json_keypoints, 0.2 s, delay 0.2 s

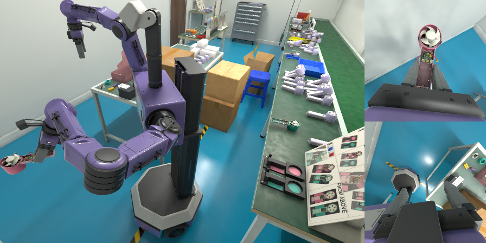R 367 -441 343, 0 0 -100, 0 -100 0, 94. L 531 136 159, 59 5 -81, 9 -100 0, 35. Base. Camera 211 760 720, -29 -73 -61, -94 33 5
{"right": {"points": [367.4, -441.1, 463.3, 367.4, -384.0, 343.3, 367.4, -498.0, 343.3]}, "left": {"points": [460.8, 130.4, 256.4, 533.5, 108.9, 159.5, 528.8, 163.5, 159.3]}, "base": [0.0, 0.0, 0.000]}

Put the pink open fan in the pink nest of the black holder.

{"right": {"points": [368.4, -439.8, 463.4, 368.4, -382.8, 343.4, 368.5, -496.8, 343.4]}, "left": {"points": [460.2, 131.9, 256.7, 531.7, 127.4, 159.9, 529.9, 147.7, 159.8]}, "base": [0.5, 0.0, 0.120]}
